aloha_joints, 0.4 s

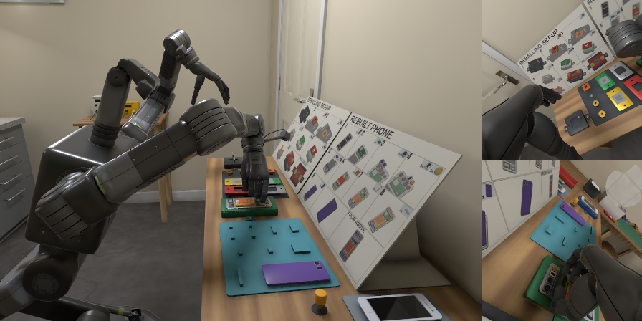R joints 141 -2 -114 75 -68 113 -23, 545 -39 30, 0 -3 -100, -4 -100 3, 11, tips 17 29 106, 17 66 108, 6 43 74, -10 40 66, -22 39 60. L joints 160 62 -76 107 103 -111 49, 419 291 271, 0 0 -100, -100 0 0, 96, tips 15 12 123, 21 -106 124, 4 -106 125, -13 -107 122, -28 -104 102. Torso joints 75. Base. Camera 387 -841 419, 12 94 -31, 99 -13 0
[2.790, 1.074, -1.334, 1.868, 1.803, -1.940, 0.848, 1.00, 0.015, 0.012, 0.123, 0.021, -0.106, 0.124, 0.004, -0.106, 0.125, -0.013, -0.107, 0.122, -0.028, -0.104, 0.102, 2.461, -0.027, -1.990, 1.317, -1.186, 1.966, -0.399, 0.11, 0.017, 0.029, 0.106, 0.017, 0.066, 0.108, 0.006, 0.043, 0.074, -0.010, 0.040, 0.066, -0.022, 0.039, 0.060, 0.075, 0.000, 0.000, 0.000]

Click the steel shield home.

[2.791, 1.074, -1.334, 1.867, 1.803, -1.941, 0.847, 1.00, 0.015, 0.012, 0.123, 0.021, -0.106, 0.124, 0.004, -0.106, 0.125, -0.013, -0.107, 0.122, -0.028, -0.104, 0.102, 2.458, -0.028, -1.993, 1.323, -1.188, 1.963, -0.393, 0.12, 0.017, 0.028, 0.106, 0.017, 0.066, 0.108, 0.006, 0.043, 0.074, -0.010, 0.040, 0.066, -0.021, 0.039, 0.060, 0.075, 0.000, 0.000, 0.000]
